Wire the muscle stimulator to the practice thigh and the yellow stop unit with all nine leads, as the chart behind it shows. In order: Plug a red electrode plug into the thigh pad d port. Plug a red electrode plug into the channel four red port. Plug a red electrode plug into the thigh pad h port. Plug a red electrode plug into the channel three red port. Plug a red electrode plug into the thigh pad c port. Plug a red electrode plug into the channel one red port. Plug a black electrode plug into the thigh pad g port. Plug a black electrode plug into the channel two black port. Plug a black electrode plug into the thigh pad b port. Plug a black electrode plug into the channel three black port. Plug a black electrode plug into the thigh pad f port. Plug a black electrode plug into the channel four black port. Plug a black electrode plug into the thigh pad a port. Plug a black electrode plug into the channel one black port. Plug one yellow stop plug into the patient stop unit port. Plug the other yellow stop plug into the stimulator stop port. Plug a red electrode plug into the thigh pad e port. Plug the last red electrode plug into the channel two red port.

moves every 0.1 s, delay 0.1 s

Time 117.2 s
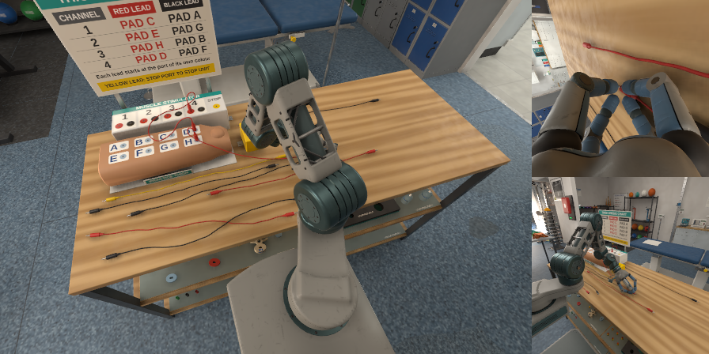C556 R558671397576560526437556553016t500482656i517500655m500517654r484500655e506570357 E482556

R501496501i500500501m500501501r499500501
R501491500
R501486499i498500499
R500482500
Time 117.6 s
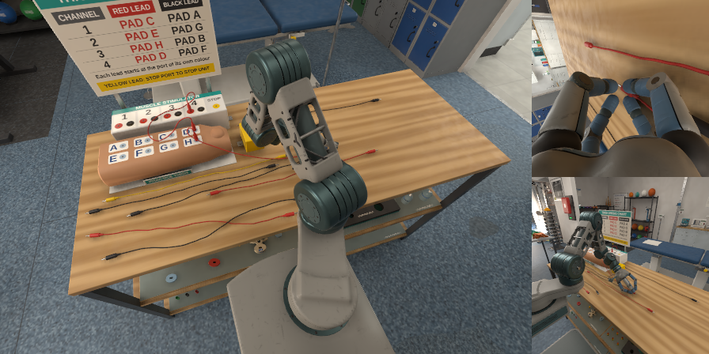C556 R558669397575561526436556553019t500481656i518500657m500519656r483500656e507568355 E482556

R500486500
R500494500m500498499
hold
hold
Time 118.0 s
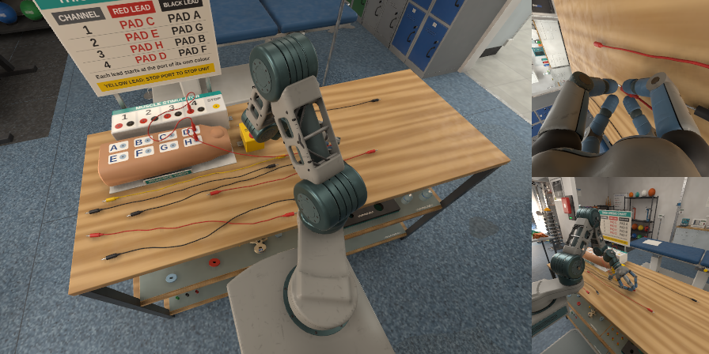C556 R558664397575561526436556553019t500481656i518500656m500519656r483500656e509565352 E482556

hold
R500481500503501501500
R499462500506501503500
R494452499508502505500
